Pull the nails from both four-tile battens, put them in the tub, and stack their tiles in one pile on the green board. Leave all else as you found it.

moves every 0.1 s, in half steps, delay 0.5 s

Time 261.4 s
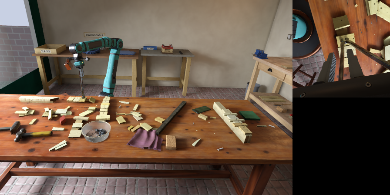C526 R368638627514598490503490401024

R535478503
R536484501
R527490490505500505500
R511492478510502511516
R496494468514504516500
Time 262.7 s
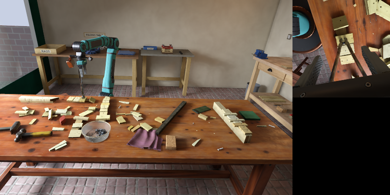C526 R374633622504600499502499400090

R468506502
R460508501
R464508501
R474506501
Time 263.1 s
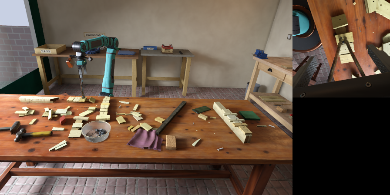C526 R373633621503600499501499400104

R486504502
R494502503
hold
hold
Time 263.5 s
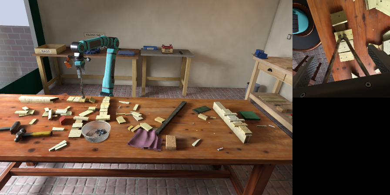C526 R369634621503600499501499400104

R500500502500500500460
R500498502500500500460
R500498502500500500460
R500498502500500500465
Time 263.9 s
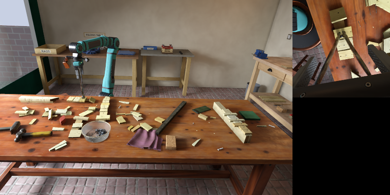C526 R366635621503600499501499400104

hold
hold
hold
hold
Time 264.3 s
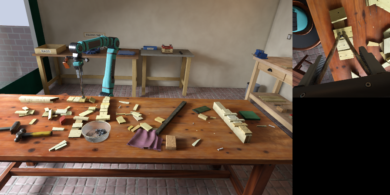C526 R366635621503600499501499400060

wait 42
R500510502
R500528502
R500536502
R500530502
R500520502
hold
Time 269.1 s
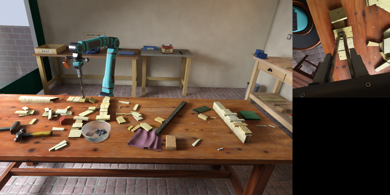C526 R366635621503600499501499400035

hold
R500528498
R500536498500500500465
R506536499499500504500
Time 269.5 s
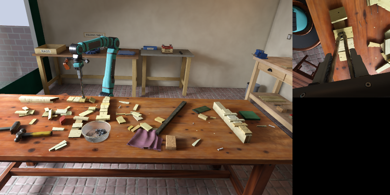C526 R367637621503600500501499400035

R514538500499500508500
R530538500501500520500
R546540500502500530500
R558542498501500538500
R564546499502500542500
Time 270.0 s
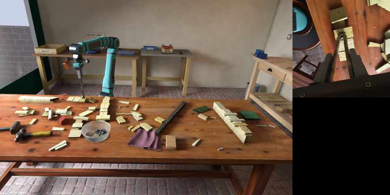C526 R367637621503600499501499400030

R564550499502500544500
R552548499503500536500
R530542498
R494532497502500502500
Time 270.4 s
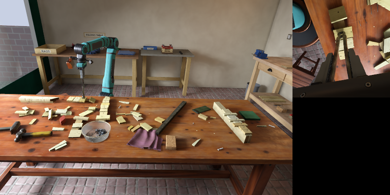C526 R372637622492600498501498400030

R457518498502500484500
R431510497502500471500
R417512497501500466500
R413514498501500466500
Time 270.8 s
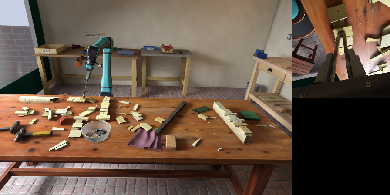C526 R382639622470595498501498400030

R423516498502500469500
R445518499501500476500
R466518499502500484510
R484520500501500490505
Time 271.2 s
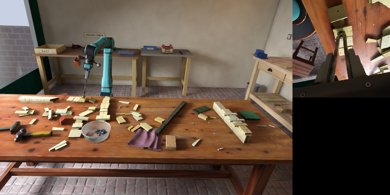C526 R376637622482598499502499400030

R492520501501500492500
R498516500
R498520500
R500530500
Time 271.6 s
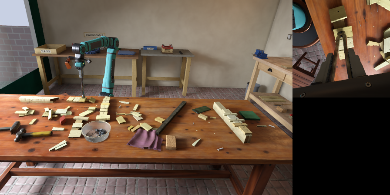C526 R368636621499600499502499400029

R502536500500500502465
R508536499499500506500
R520538499502500514500
R538540499501500524500
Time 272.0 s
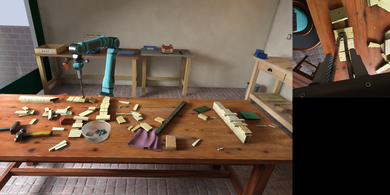C526 R366637621504600500502499400034

R552540499501500534500
R563544500501500540500
R564548499502500542500
R560550498502500542500
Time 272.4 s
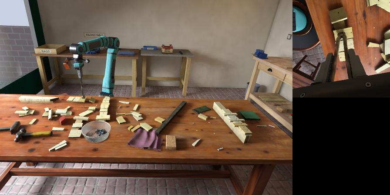C526 R367637622502600499502498400030

R544546498502500530500
R518538498502500514500
R479526497503500494500
R445514497501500480500
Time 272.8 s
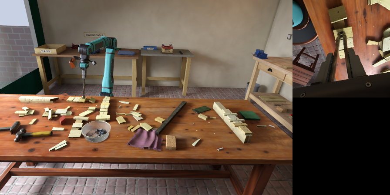C526 R376638622485599498501498400030

R423510498502500469500
R415512497501500466500
R413516498501500466500
R431518499502500471500
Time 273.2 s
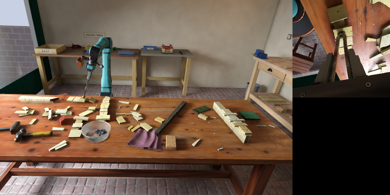C526 R383639622469595498502498400029

R453518498501502480510
R476518499502502488505
R490520499501500490500
R496514501501500492500
